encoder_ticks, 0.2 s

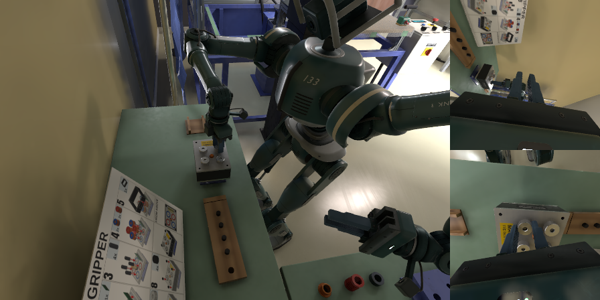R joints 97 20 -98 108 -85 82 -96, 379 -19 126, -1 1 -100, -5 100 1, 28. L joints 6 139 -68 120 -121 -83 118, 314 407 302, 74 -67 0, -1 -1 100, 13. Torso joints 361. Base. Camera 620 505 728, -31 -61 -73, -91 41 4
3156,2279,932,3279,1085,2980,958,28,2112,3628,1269,3417,673,1100,3386,13,361,0,0,2048

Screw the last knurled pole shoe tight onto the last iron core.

3159,2275,917,3278,1087,2968,1282,0,2109,3618,1268,3415,671,1103,3377,13,366,0,0,2048
